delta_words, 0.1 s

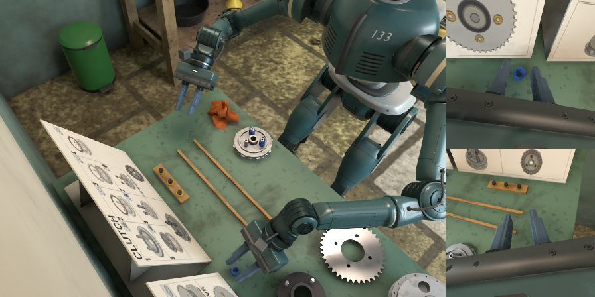R -108 771 692, -34 59 -73, -91 0 42, 28. L 32 857 269, -64 71 -31, -44 -1 90, 34. Base. Camera 889, 0 81 58, 100 0 0

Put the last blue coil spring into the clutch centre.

R right 0 L right 0 close 34 B500500500
